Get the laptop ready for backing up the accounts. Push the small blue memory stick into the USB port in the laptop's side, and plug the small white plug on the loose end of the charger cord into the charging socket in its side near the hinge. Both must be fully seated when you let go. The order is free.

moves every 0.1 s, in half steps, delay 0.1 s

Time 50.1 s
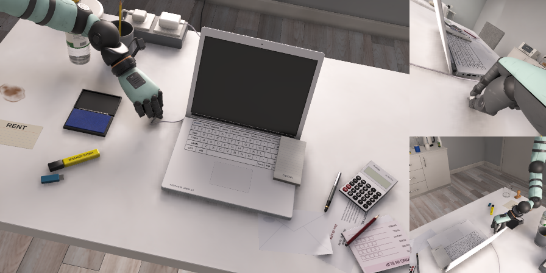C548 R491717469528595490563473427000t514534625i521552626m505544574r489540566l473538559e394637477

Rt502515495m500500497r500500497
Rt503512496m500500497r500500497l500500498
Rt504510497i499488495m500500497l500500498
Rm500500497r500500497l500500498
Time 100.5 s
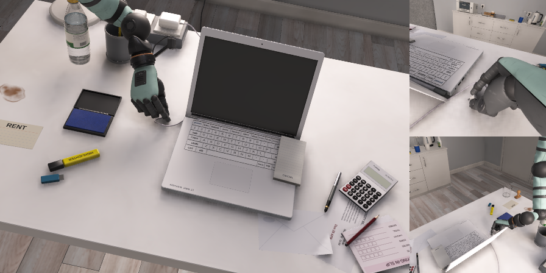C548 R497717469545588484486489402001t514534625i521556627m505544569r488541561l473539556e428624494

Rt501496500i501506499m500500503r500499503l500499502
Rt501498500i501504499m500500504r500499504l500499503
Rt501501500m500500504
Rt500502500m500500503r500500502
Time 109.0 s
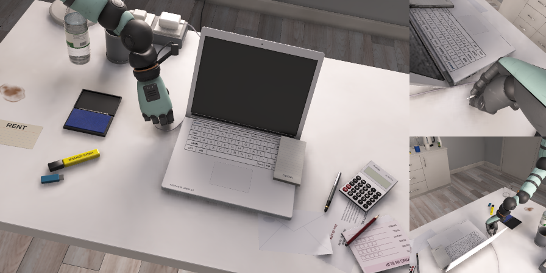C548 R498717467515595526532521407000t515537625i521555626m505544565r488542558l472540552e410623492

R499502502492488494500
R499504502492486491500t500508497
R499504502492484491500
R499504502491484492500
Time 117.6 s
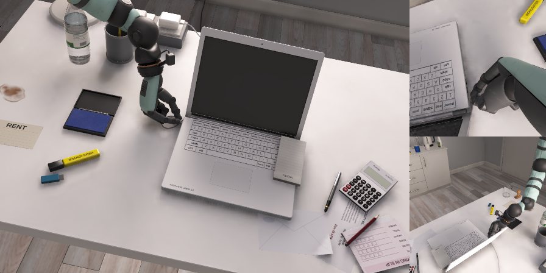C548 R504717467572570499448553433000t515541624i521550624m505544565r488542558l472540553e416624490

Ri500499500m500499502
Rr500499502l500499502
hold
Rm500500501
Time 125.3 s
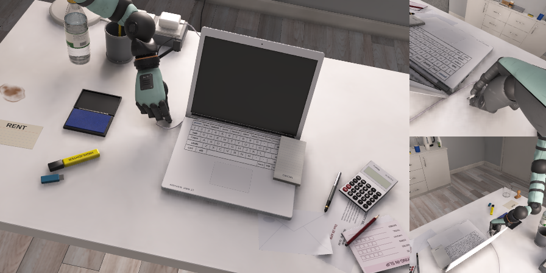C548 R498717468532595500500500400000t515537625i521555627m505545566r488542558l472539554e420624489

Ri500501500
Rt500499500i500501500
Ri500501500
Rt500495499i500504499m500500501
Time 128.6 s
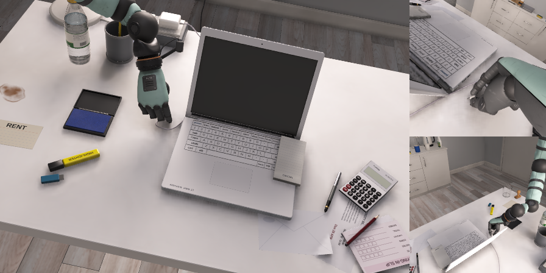C548 R498717468524597506507504400000t514537624i521554626m505544566r488541559l473539553e418624489

R498490499505512494500
R497492500508516491500
R499494502510520488500
R497498500515526486500
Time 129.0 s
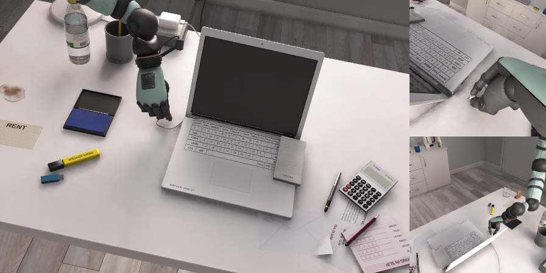C548 R498715468530595507500508400000t514537624i521554626m505545565r488542559l472539553e417624488

R500498503516528485500
R499498502516530485500
R499500502516530485500
R499500502516528485500
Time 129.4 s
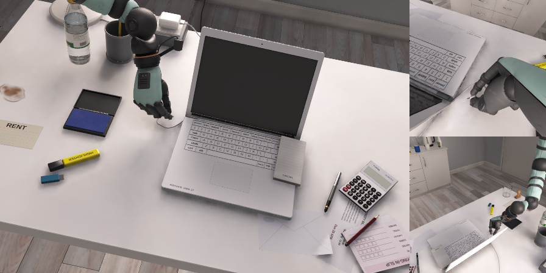C548 R498714468542590510481520404000t514537624i521554626m505545565r488542559l472539553e415623488

R499500502513524488500
R499502502512520489500
R500500503509516489500
R499500502508516491500
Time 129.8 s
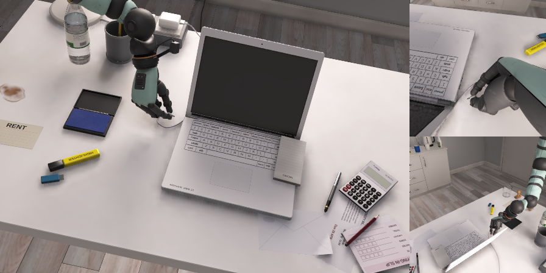C548 R499714469553584511466533412000t514537624i521554626m505545565r488542559l472539553e413623488

R499500502511520491500
R500502503513522488500
R497502503514526483500
R497502503516528485500
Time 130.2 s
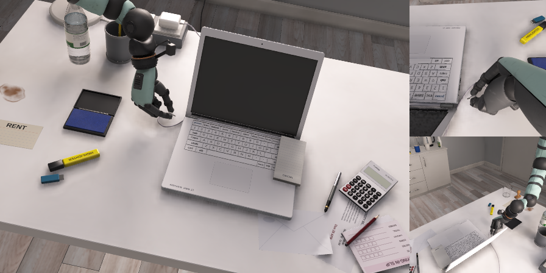C548 R499714469561579509456542421000t514537624i521554626m505545565r488542559l472539553e411623488

R500502503516528485500
R502502501516528485500
R502502501515526486500t503507498i499492497r500500499
R503502500513520488500
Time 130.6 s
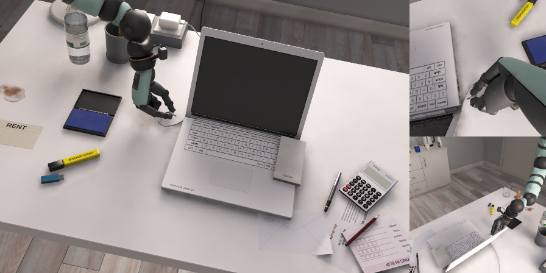C548 R499714469571570503447557437000t514537624i521554626m505545565r488542559l472539553e408622488

R504504498508512491500
R504506495505506494500
R508506497504502495500
R508506494503502497500
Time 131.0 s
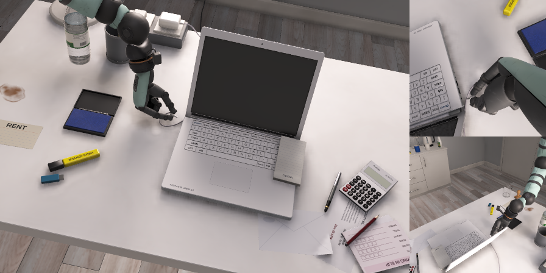C548 R500715469576565500445565447000t515537624i521554626m505545565r488542558l472539553e408622489

R508506494503502497500
R505506494503500497500
R503504497
hold
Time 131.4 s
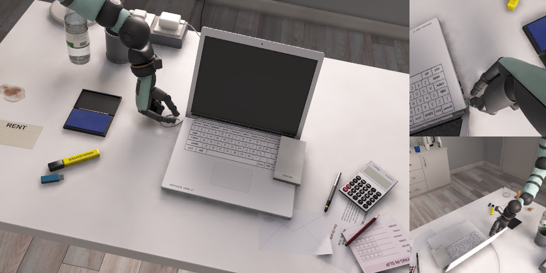C548 R502716468578562500446567449000t515537624i521554626m505545565r488542558l472539553e409622490

hold
hold
R501502498504502501500
R503502497507502501500
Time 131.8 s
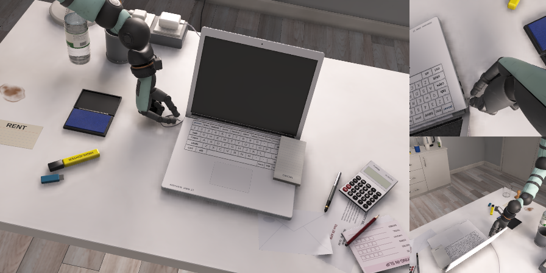C548 R502716468578562500446567449000t515537624i521554626m505545565r488542558l472539553e409622491

R504502498507502501500
R503502500507500501500
R504504498507500501500
R503504497506502500500
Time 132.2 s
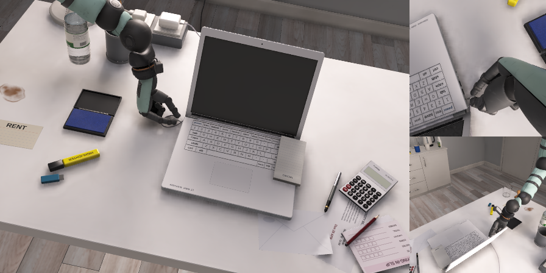C548 R503717467578563503445570454000t515537624i521554626m505545565r488542558l472539553e409623492

hold
R500500500502500501500
hold
hold
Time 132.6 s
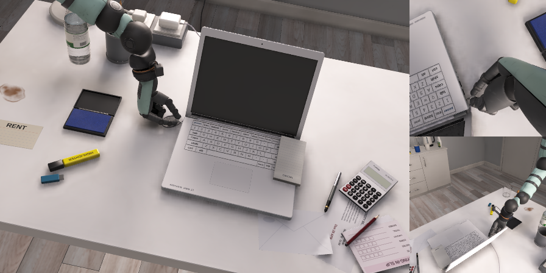C548 R503717467578563504445571456000t515537624i521554626m505545565r488542558l472539553e410623493

hold
R502498501
R503498500
R503500500
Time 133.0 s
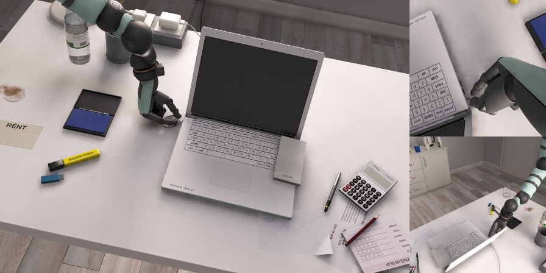C548 R503717467577563504445571456000t515537624i521554626m505545565r488542558l472539553e410623493

hold
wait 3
R501500498
hold
hold
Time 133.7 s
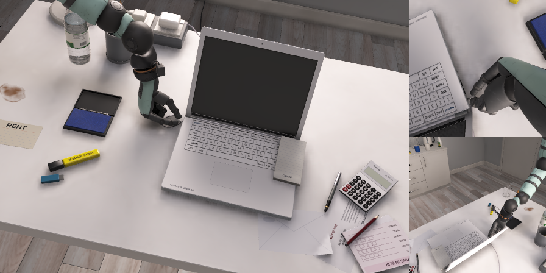C548 R503717467577563504445571456000t515537624i521554626m505545565r488542558l472539553e410623493

hold
R503500500
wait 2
R500500500
hold
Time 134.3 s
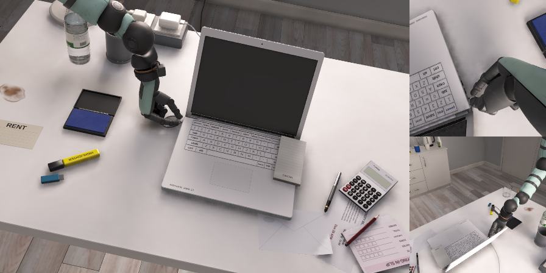C548 R504717467577563504445571456000t515537624i521554626m505545565r488542558l472539553e411623493

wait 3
R501502498500498500500
R501502498500496500500
R501500498500494500500
R501500498502492501500t501507498
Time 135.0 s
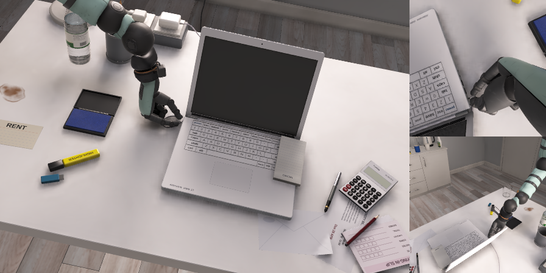C548 R504717467577563506446571455000t515537624i521554626m505545565r488542558l472539553e411623493

R501502498502492501500
R501502498500492500500
hold
hold
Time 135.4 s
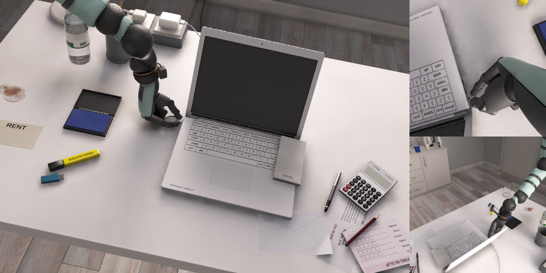C548 R504718467577563510448571452000t514537624i521554626m505545565r488542558l472539553e411623494

hold
R503500500
hold
hold
R504500501
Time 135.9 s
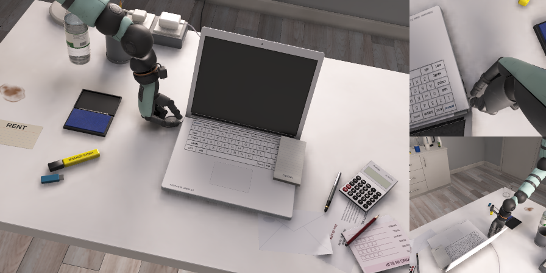C548 R504718467576564511448571452000t514537624i521554626m505545565r488542558l472539553e411623494

hold
hold
hold
R502502501
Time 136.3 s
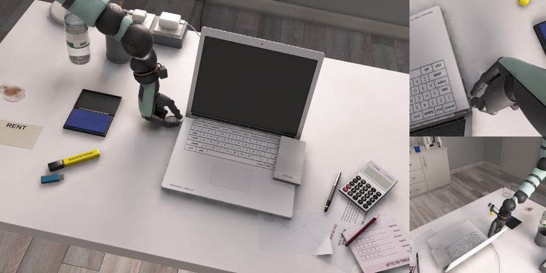C548 R504718467576564510448571452000t514537624i521554626m505545565r488542558l472539553e411623494

R501502498499494502500
R501502498500490503500
R501502498500488503500
R501502498499488502500
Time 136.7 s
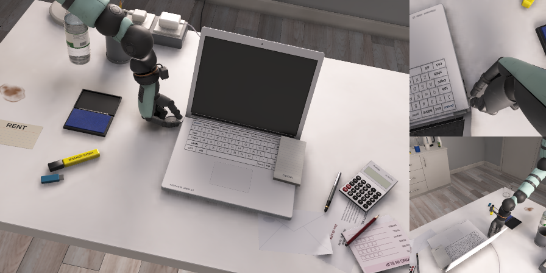C548 R504718466575565514449570450000t514537624i521553626m505545565r488542558l472539553e411623494

R503502500497488503500
R503502500499490504500
R503502500500494503500
R503502500
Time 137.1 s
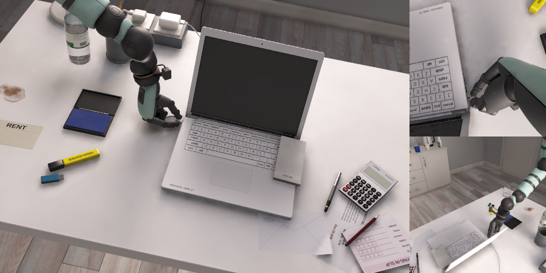C548 R504718466572566519452568445000t514536625i521553625m505545565r488542558l472539553e412623495

R504502501
R506502500
hold
hold
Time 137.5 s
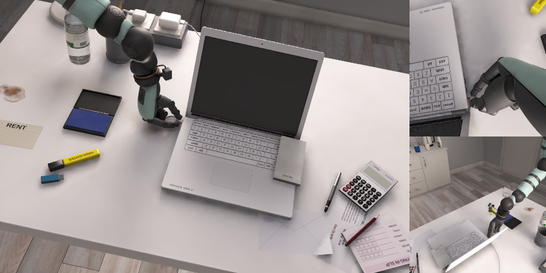C548 R504718466572567519452568445000t513536625i521553625m505545565r488542558l472539553e412623495

hold
R503500503496500502500
R505500504489500504500
R505500504486498504500
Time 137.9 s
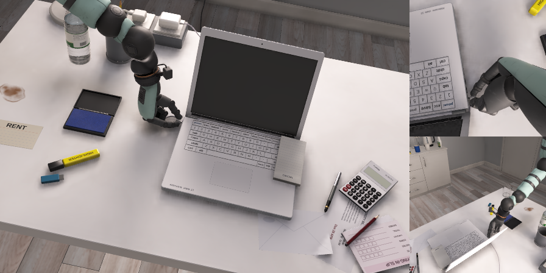C548 R504718466571568518451566443000t514536625i521553625m505545565r488542558l472539553e412623494

R503500503486494501500
R503502503484494500500
R503502503486496498500
R503502503490496497500
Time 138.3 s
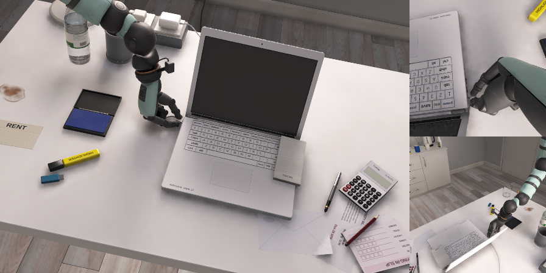C548 R504718466570570513453559435000t514536625i521553626m505545565r488542558l472539553e412623492

R502502501493496496500
R504502501496498499500
hold
hold
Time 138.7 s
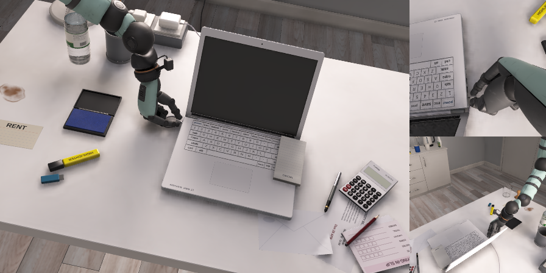C548 R504718466571570511455557431000t514536625i521553626m505545565r488542558l472539553e412623491

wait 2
R504500501496498499500
R504500501490496499500
R504502501487496500500
R504502501487496500500
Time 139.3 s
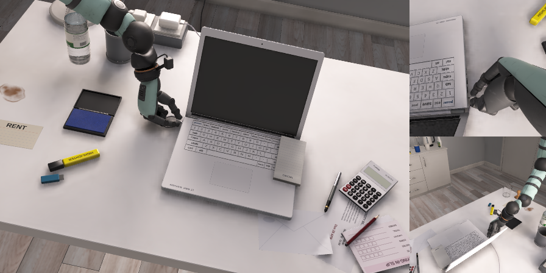C548 R504718466571570509456555429000t514536625i521553626m505545565r488542558l472539553e413623491

R504502501492498501500
R506502502
hold
R506502500
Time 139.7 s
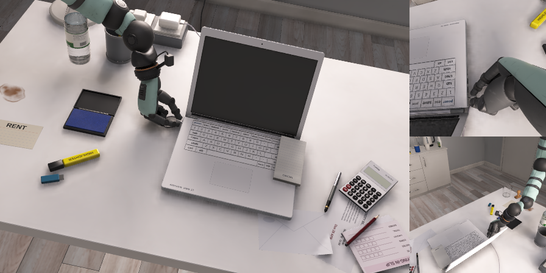C548 R504718466571570506457550425000t514537625i521554626m505545565r488542558l472539553e414623490

hold
hold
R504500501
hold
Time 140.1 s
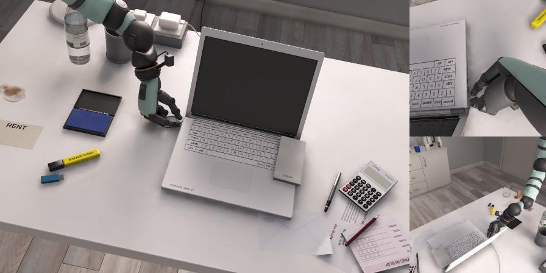C548 R504718466571570506457550425000t514537625i521553626m505545565r488542558l472539553e414623490

hold
Rt501506498i499494498
R502500501t501502499i500498499
Rt500499500i500501500
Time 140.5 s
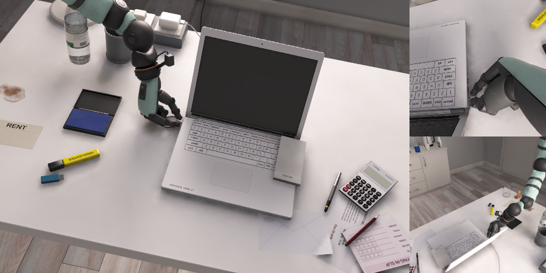C548 R504718466571570506457550425000t514537624i521554626m505545565r488542558l472539553e414623490

hold
Rt500499500
Rt500499500i500501500
Rt500498500i500502500
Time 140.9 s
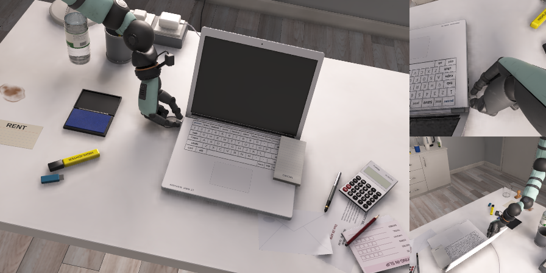C548 R504718467571570506457550425000t514535625i521555626m505545565r488542558l472539553e414623490

Rt500498500
hold
Ri500502500m500499503r500499503l500499502
R498498499t500498500i500504500m500499505r500499504l500499503
